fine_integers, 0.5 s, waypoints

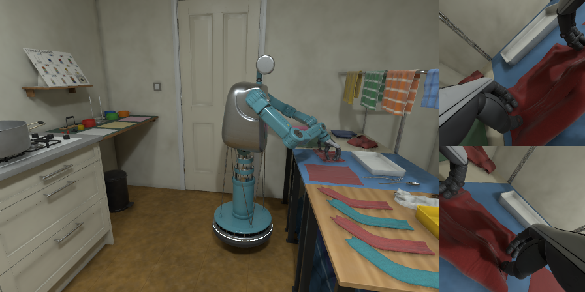R 564 -94 802, 0 1 -100, 100 4 0, 19, tips 15 30 124, 21 63 125, 4 64 125. L 557 103 800, -1 0 -100, -100 -6 1, 19, tips 15 -30 124, 21 -64 125, 4 -63 125. Base. Camera 121 -1649 1322, -18 94 -29, 98 18 0
56433,-9352,80248,-21759,-22593,-65,1859,1526,2991,12426,2113,6325,12528,399,6375,12506,55687,10310,80022,22821,-21543,-93,1867,1492,-2992,12414,2148,-6378,12538,363,-6341,12505,0,0,0

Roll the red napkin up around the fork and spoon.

57609,-9360,80256,-21760,-22590,-64,1886,1533,2967,12388,2110,6317,12529,373,6404,12537,56800,10325,80005,22823,-21542,-92,1887,1484,-2978,12416,2150,-6369,12539,365,-6350,12502,11,1,0
